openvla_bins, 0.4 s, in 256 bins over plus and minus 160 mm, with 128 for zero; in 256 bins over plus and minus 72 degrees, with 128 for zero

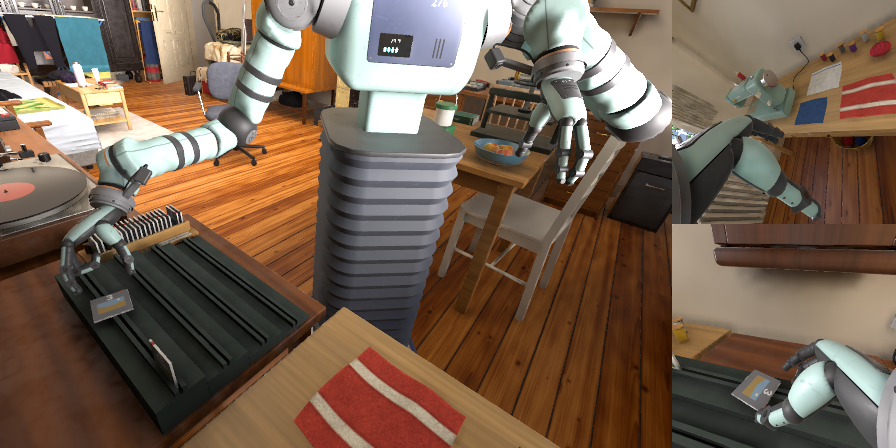R -359 83 515, 40 92 -1, -73 31 -61, 39, tips 13 4 105, 13 75 105, 5 37 63. L 300 -90 488, -7 85 52, -13 -53 84, 81, tips 13 10 103, 18 -89 104, 3 -90 105. Base. Camera 1217, 7 -85 -52

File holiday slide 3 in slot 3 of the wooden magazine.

127 129 130 123 138 130 125 128 128 128 128 128 128 128 128 128 128 128 128 128 128 128 255 128 128 128 128 128 128 128 128 128 128 128 128
